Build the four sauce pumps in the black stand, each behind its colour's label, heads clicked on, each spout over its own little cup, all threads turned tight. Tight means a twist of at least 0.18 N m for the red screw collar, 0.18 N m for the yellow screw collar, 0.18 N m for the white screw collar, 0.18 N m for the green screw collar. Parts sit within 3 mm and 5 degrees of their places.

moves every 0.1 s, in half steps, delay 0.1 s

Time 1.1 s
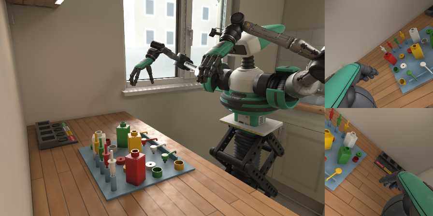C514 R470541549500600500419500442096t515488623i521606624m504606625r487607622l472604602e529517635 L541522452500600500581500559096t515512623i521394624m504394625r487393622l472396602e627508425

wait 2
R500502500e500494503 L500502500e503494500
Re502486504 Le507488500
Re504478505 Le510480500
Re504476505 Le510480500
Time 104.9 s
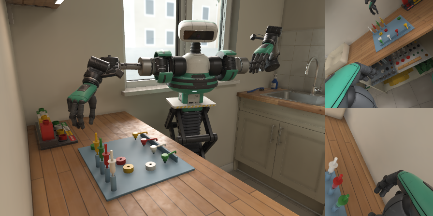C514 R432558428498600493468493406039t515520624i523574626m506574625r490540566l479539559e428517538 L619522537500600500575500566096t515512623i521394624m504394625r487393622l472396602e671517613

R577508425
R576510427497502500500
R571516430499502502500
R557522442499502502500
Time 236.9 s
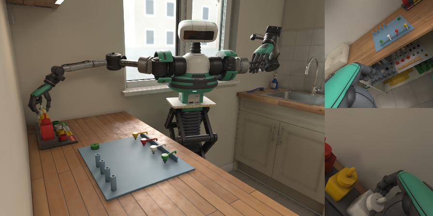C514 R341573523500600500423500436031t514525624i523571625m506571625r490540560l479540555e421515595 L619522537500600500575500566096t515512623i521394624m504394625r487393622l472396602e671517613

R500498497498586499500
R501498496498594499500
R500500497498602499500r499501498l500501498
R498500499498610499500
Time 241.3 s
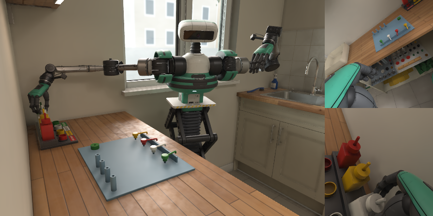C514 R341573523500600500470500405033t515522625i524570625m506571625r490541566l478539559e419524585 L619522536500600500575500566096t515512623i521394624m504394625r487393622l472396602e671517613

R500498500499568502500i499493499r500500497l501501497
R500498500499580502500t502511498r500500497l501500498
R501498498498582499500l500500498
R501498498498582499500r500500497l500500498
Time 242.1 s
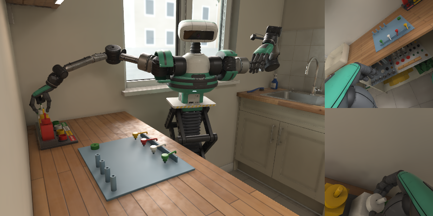C514 R341574523500600499401500483031t515523624i523569625m506570625r491540559l479540553e421504588 L619522537500600500575500566096t515512623i521394624m504394625r487393622l472396602e671517613

R498500499498614499500r499501498l500501498
R503502500500584500500
R504502501501538498500
Rt503512498r500502499
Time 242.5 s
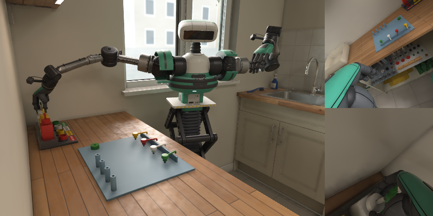C514 R341574523499600499416500554031t515523624i523569625m506570625r490541557l478541551e419508572 L619522536500600500575500566096t515512623i521394624m504394625r487393622l472396602e671517613

hold
hold
hold
Rt501508498i500496499m500496499
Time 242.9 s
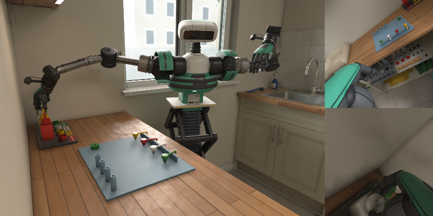C514 R341574523500600499418500557031t515523624i523569625m506570625r490543556l478542551e419508571 L619522537500600500575500566096t515512623i521394624m504394625r487393622l472396602e671517613

Rt500502500i500499500m500499500
Rt500499500i500501500m500501500
R500498500500496500500t500499500i500502500m500502500
R498498499500460500500t500498500i500502500m500502500
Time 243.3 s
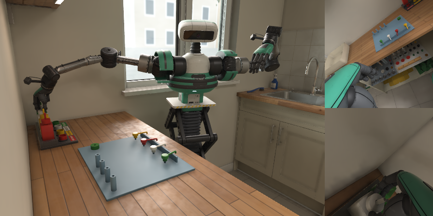C514 R341574523500600499418500557033t515522624i524570625m506570625r490543556l478542551e419508571 L619522536500600500575500566096t515512623i521394624m504394625r487393622l472396602e671517613

R498496499500418500500t500498500i500503500m500503500e508474578
R500496503500398500500t500496500i500504500m500503500
R502498504500398500500m500503500
R500500503499406502500t500498500r500499502l500499501
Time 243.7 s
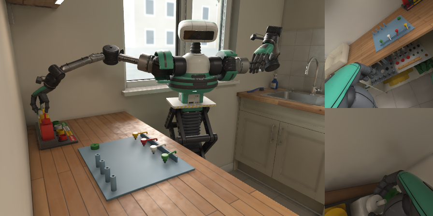C514 R341574522501600500401501511039t515519624i524574625m506574625r490543556l478542551e420504583 L619522536500600500575500566096t515512623i521394624m504394625r487393622l472396602e671517613

R500500500499412502500r500498504l500499503
R500500500499418502500r500499503l501498504
R499500502500420500500r500499506l501499505
R499502502500420500500l500499503
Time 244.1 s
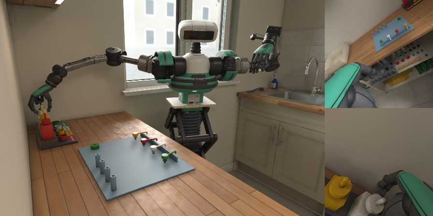C514 R341573523500600500415500448043t515517624i524575625m506575625r490541559l478540553e422509593 L619522537500600500575500566096t515512623i521394624m504394625r487393622l472396602e671517613

R500502500500418500500r500500504
R499502502500414500500r500500502l500500502
R501500498499434502500r500500502
R502498497499468502500
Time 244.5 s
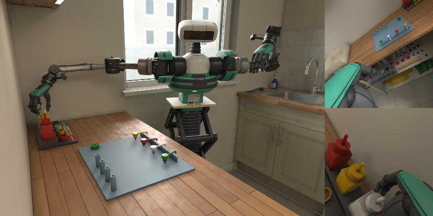C514 R341574523500600500461500408043t515517624i524575625m506575625r490541564l478539557e419522588 L619522537500600500575500566096t515512623i521394624m504394625r487393622l472396602e671517613

Rl501500502
hold
hold
hold
